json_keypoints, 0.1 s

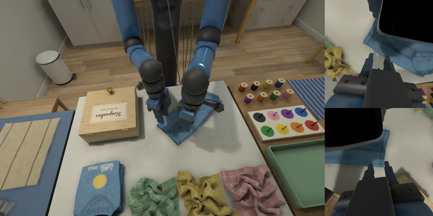R 502 -103 72, 19 11 -97, 82 -56 10, 33. L 559 -8 82, 6 -1 -100, -85 53 -5, 33. Base. Camera 840 -125 609, -58 4 -81, 12 99 -4
{"right": {"points": [479.0, -116.3, 189.3, 480.6, -87.8, 69.8, 523.8, -117.5, 74.9]}, "left": {"points": [551.3, -7.1, 201.6, 536.2, 6.3, 80.3, 581.0, -21.9, 83.2]}, "base": [0.0, 0.0, 0.000]}

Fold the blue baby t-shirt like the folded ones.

{"right": {"points": [480.9, -113.0, 186.1, 480.6, -84.7, 66.6, 519.4, -120.1, 69.7]}, "left": {"points": [572.3, -24.8, 195.3, 552.6, -12.4, 74.7, 592.5, -47.2, 76.2]}, "base": [0.0, 0.1, 0.000]}
